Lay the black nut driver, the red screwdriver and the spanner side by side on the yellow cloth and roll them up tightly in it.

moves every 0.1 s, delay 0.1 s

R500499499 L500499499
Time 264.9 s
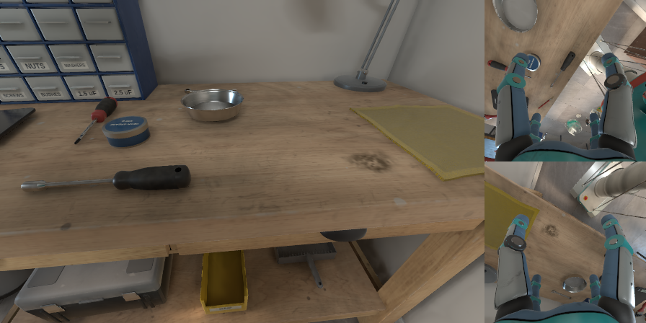C536 R550486298500600500402500520126t500427623i572500623m500572623r428500623e593405247 L473473310500600500598500481126t500573623i573500623m500427623r427500623e403431297

R500496499 L500496499
R500491499e503495501 L500491499e501501505
R499483499e504488502 L500483498e501498507
R500477499e505483502 L500477499e502493507
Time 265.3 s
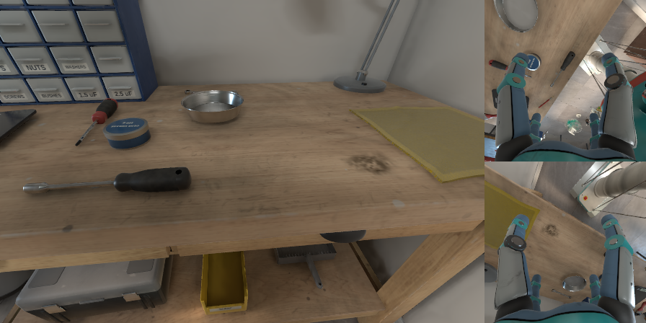C536 R550486298499600500402499520126t500427623i572500623m500572623r428500623e594406247 L473472310500600500598500481126t500573623i573500623m500427623r427500623e403434299

R500472499e505481500 L499472499e503489505
R500472499e504481500 L500473499e503487504
R500477499e503482501 L500477499e502486503
R500480499e503483502 L500480499e501486503
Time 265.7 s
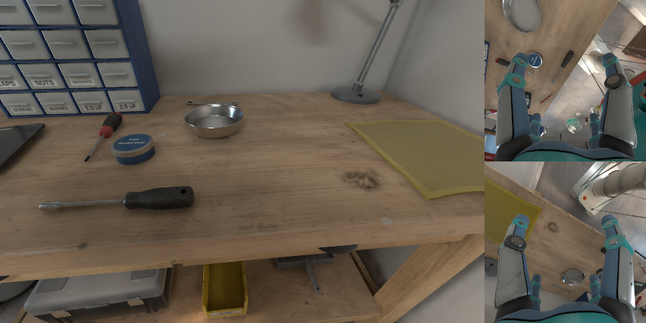C536 R550485298499600500402499520126t500427623i572500623m500572623r428500623e596407247 L473471310500600500598500481126t500573623i573500623m500427623r427500623e404438301

R500478499e503483502 L500479499e502485503
R499477499e503482502 L500478499e502485503
R500478499e503483502 L500478499e502486503
R500479499e504484502 L499478499e502486503
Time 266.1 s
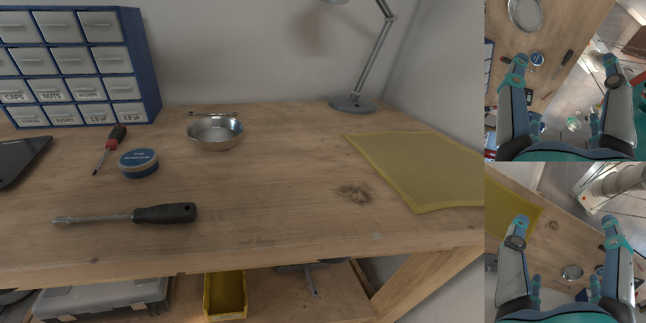C536 R550485298500600500402500520126t500427623i572500623m500572623r428500623e597409248 L473471311500600500598500481126t500573623i573500623m500427623r427500623e405441302

R500481499e505486504 L500481499e502488503
R500487499e505488506 L500487499e501491504
Re504496505 Le501498503
hold
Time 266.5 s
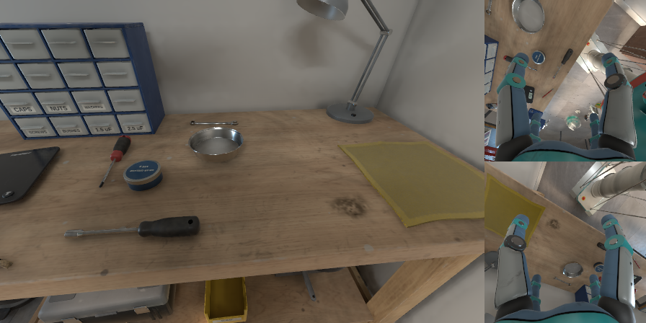C536 R550487298500600500402500520126t500427623i572500623m500572623r428500623e599412250 L473474311500600500598500481126t500573623i573500623m500427623r427500623e406445303

hold
hold
R499497499
hold
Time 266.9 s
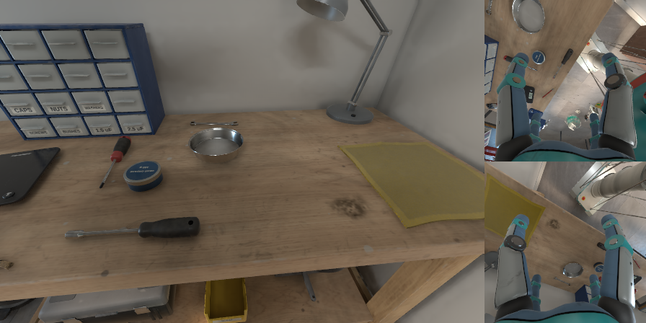C536 R550487298500600500402500520126t500427623i572500623m500572623r428500623e599412250 L473473311500600500598500481126t500573623i573500623m500427623r427500623e406445303

R498500499500499501500
R494504500500496504500
R487510500499493508500
R481515501499490512500
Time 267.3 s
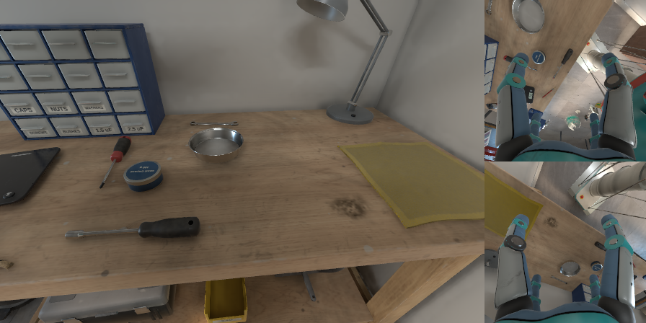C536 R547489299494600499401494514126t500427623i572500623m500572623r428500623e600414251 L473473311500600500598500481126t500573623i573500623m500427623r427500623e406445303

R475519501500487516500
R469521501501485520500e509523515
R465521502503484523500e509527516
R462519502505485526500e512533516
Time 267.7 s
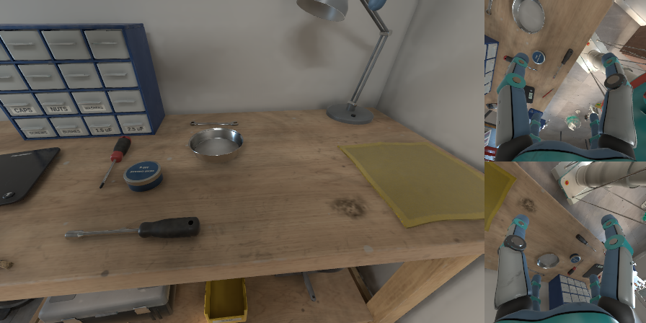C536 R534498300467594497406467493126t500427623i572500623m500572623r428500623e604424258 L473473311500600500598500481126t500573623i573500623m500427623r427500623e406445303

R462517503507486529500e514538515
R463513505510488530500e515541513 L500498499
R466510508514492530500e516544511
R471506511516497529500e516547508
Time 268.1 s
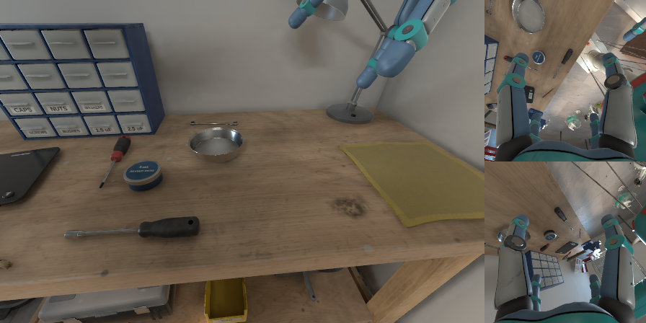C536 R517504303431572502431435470126t500427623i572500623m500572623r428500623e610441263 L473473311500600500598500481126t500573623i573500623m500427623r427500623e406444303

R477503515517501527500e515548505
R485502518519505525500e515549501
R493502521519509521500e513547498
R501503522518513517500e514546494
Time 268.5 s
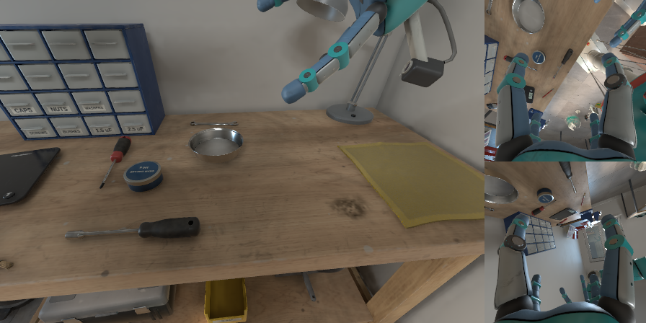C536 R510506312412541523453425454126t500427623i572500623m500572623r428500623e616461264 L473473311500600500598500481126t500573623i573500623m500427623r427500623e406445303

R507505522517515513500
R512506520515516509500
R515508518512516506500e508532490
R516509515510515503500e506530490
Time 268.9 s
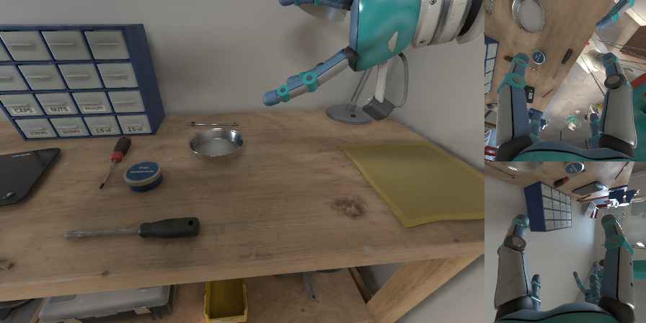C536 R515508322416521550452429448126t500427623i572500623m500572623r428500623e620477260 L473473311500600500598500481126t500573623i573500623m500427623r427500623e406445303

R516509512507513501500e504525491
R513506508505510500500e504518492
R509505505504507500500
R504501502
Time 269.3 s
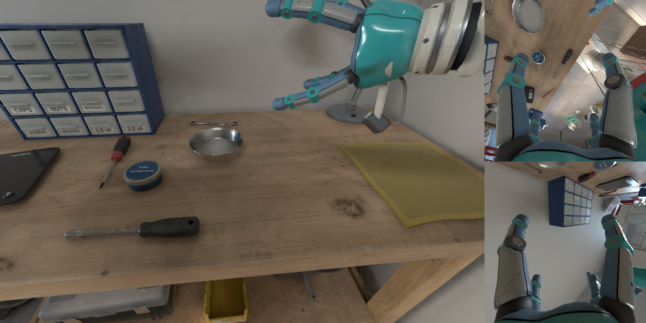C536 R521512326424516564444433450126t500427623i572500623m500572623r428500623e622485257 L473473311500600500598500481126t500573623i573500623m500427623r427500623e406444303

R501499500
hold
R500499499
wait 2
R498498499500501500500
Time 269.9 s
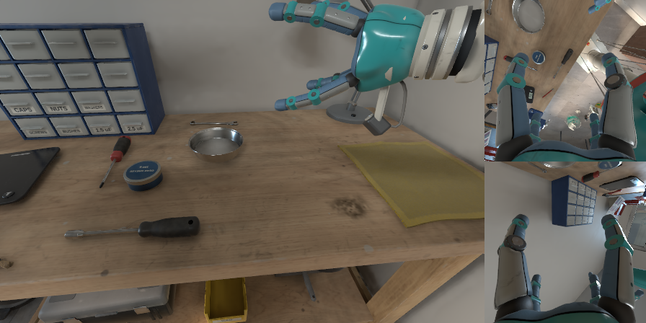C536 R522512326425515564444434450126t500427623i572500623m500572623r428500623e622486256 L473473311500600500598500481126t500573623i573500623m500427623r427500623e406444303

R495499498501502501500
R491500497502504503500e494518500
R489501497503506504500e491529498
R487501497503508504500e488534497
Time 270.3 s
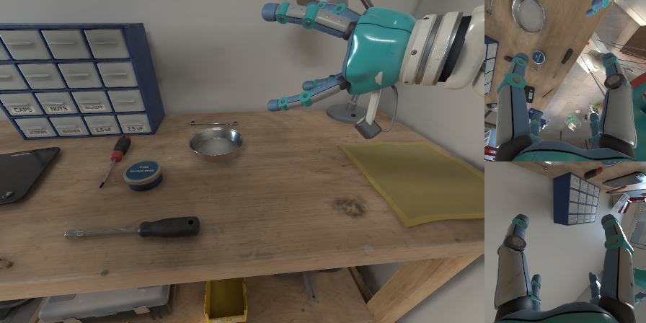C536 R518512326428511569444433452126t500427623i572500623m500572623r428500623e619492257 L473473311500600500598500481126t500573623i573500623m500427623r427500623e406444303

R488502497502511505500e484540495
R490503497501514505500e481545491
R495506496499517504500e477550486
R500510496496519502500e474553480
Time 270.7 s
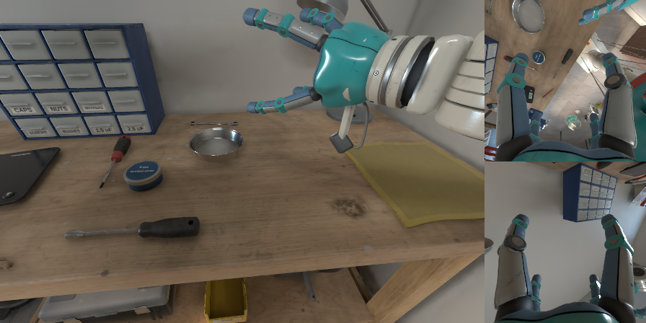C536 R515515325443506582439430463126t500427623i572500623m500572623r428500623e611511253 L473473311500600500598500481126t500573623i573500623m500427623r427500623e406445303

R506515495492520501500e470554474
R512520492488521499500e466553468
R517527488483521497500e462550462
R521533484479519496500e460545459
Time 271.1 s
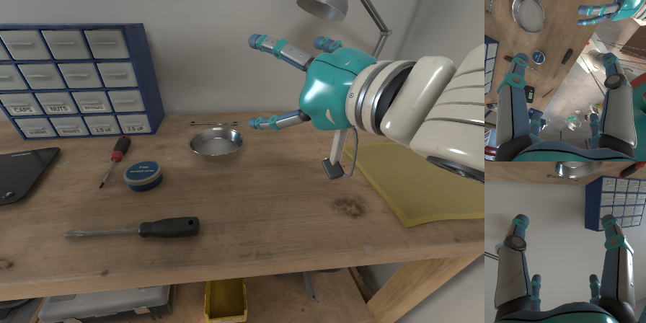C536 R520524322469523592432427495126t500427623i572500623m500572623r428500623e597533240 L473473311500600500598500481126t500573623i573500623m500427623r427500623e406445303

R523538478476516495500e458539456
R523541472473513495500e457532455
R522542466471509495500e456525455
R519540461471506496500e458519457
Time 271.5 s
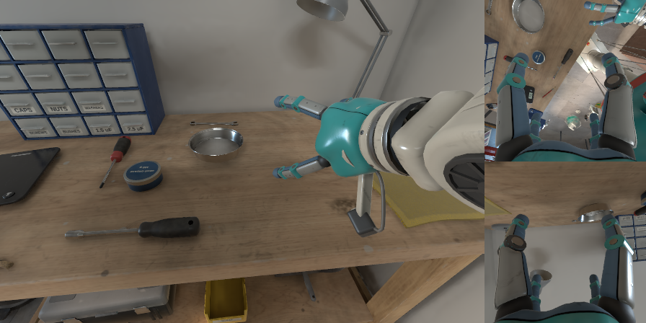C536 R530543310489559580430438536126t500427623i572500623m500572623r428500623e579547222 L473473311500600500598500481126t500573623i573500623m500427623r427500623e406445303

R515537459473503498500e461513461
R512533459475501500500e464508465
R508527461477499501500e469504470
R506520465481498502500e474501476
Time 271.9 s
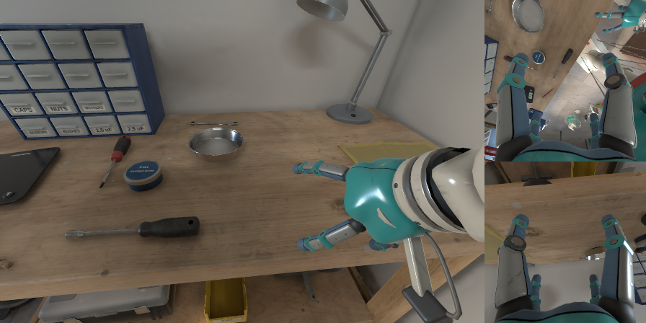C536 R535558292489584553431455557126t500427623i572500623m500572623r428500623e563551207 L473473311500600500598500481126t500573623i573500623m500427623r427500623e406444303

R503514472486498502500e480500482
R502510479490499501500e485499488
R501504488494499501500e492499494
hold
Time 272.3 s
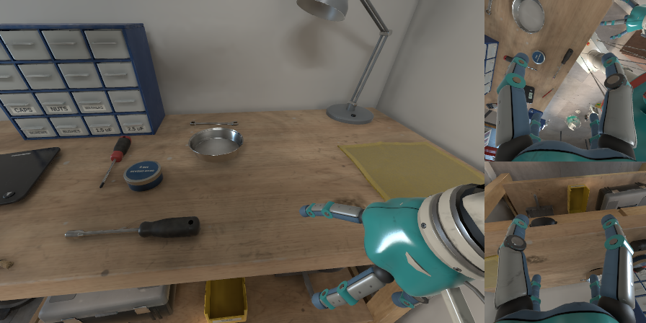C536 R535563282486591539431463562126t500427623i572500623m500572623r428500623e557550201 L473473311500600500598500481126t500573623i573500623m500427623r427500623e406445303

R500499499
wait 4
R500498499
hold
hold
hold
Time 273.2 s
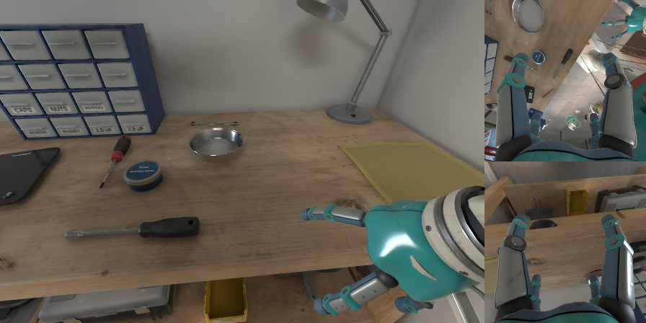C536 R535563282485591538431463562126t500427623i572500623m500572623r428500623e557550201 L473473311500600500598500481126t500573623i573500623m500427623r427500623e406445303

B500500498
B500500492
B500500482
B500500471
B500499461
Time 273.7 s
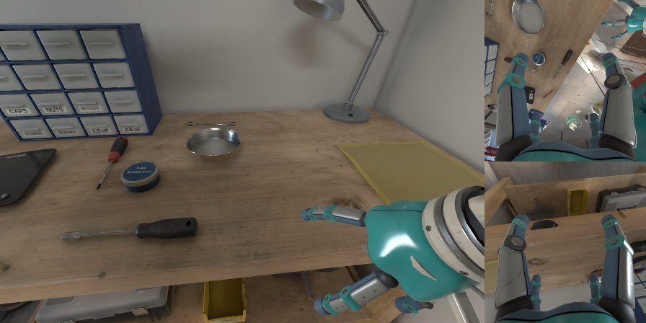C536 R535563282485591538431463562126t500427623i572500623m500572623r428500623e556550200 L473473311500600500598500481126t500573623i573500623m500427623r427500623e407445304

L501499499 B500498454
B500497446
R501499500 L501499501 B500496438
B500495432
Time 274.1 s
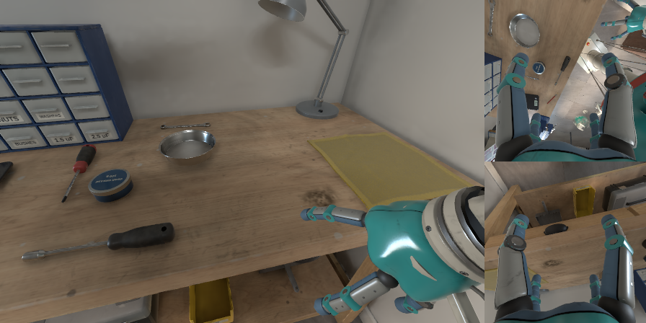C536 R535563282485591538431463562126t500427623i572500623m500572623r428500623e556551200 L473473310500600500598500481126t500573623i573500623m500427623r427500623e408445305

B500493427
L501499500 B500491424
B501489420
R500499500500501500500 L500499500500501500500 B501487418
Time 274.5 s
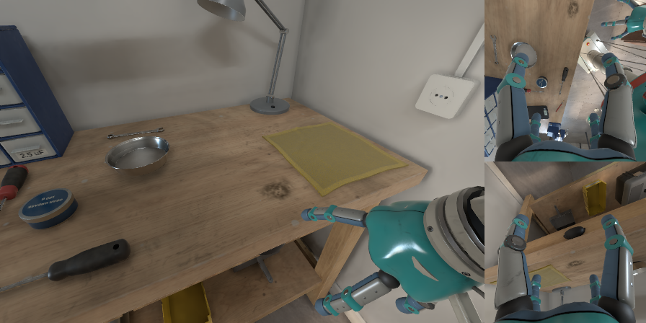C536 R535563282485591538431463562126t500427623i572500623m500572623r428500623e556551199 L473473311500600500598500481126t500573623i573500623m500427623r427500623e409445306

B502485417
R501499500 L501499500 B502483419
B502481422
B501479428
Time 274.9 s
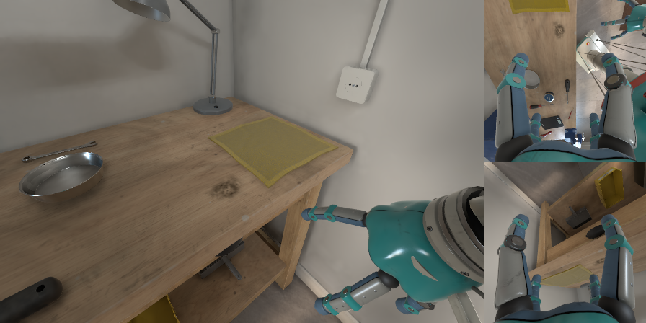C536 R536563282486591538432463563126t500427623i572500623m500572623r428500623e556551199 L474473311500600500598500480126t500573623i573500623m500427623r427500623e409445306

B501476435
B501474438
B500472441
B500471449
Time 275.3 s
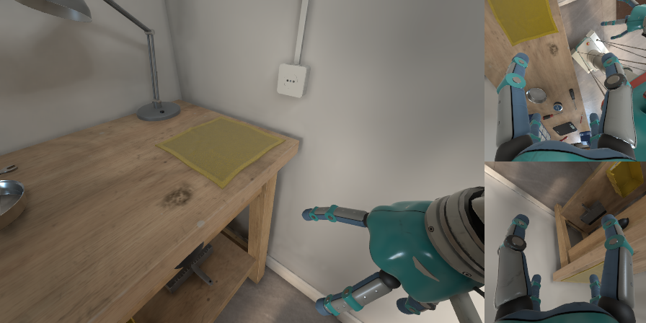C536 R536563282486591538432463563126t500427623i572500623m500572623r428500623e556551200 L474473310500600500598500480126t500573623i573500623m500427623r427500623e408445305

B499469454
R499499500 B499467464
L499499500500499500500 B498466472
B498465479
